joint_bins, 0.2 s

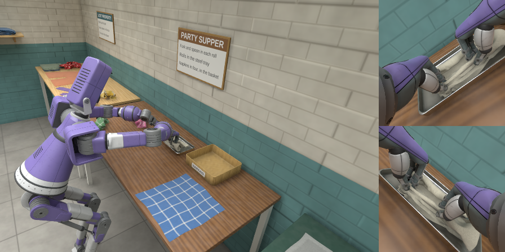R joints 122 23 -109 74 64 -36 54, 685 -32 28, 7 12 -99, 95 29 10, 0, tips 16 37 125, 22 51 126, 3 47 125, -12 48 121. L joints 100 30 -73 83 43 -59 51, 674 81 30, 8 -10 -99, -99 12 -9, 0, tips 15 -39 125, 22 -52 126, 4 -50 125, -12 -47 122. Torso joints 343. Base. Camera -147 -1227 937, 56 68 -46, 79 -61 7

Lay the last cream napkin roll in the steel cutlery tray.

127 128 128 127 127 129 129 0 128 128 128 128 128 128 128 128 128 128 128 128 128 128 128 128 128 128 128 0 128 127 128 128 129 128 128 128 128 128 128 128 128 128 128 128
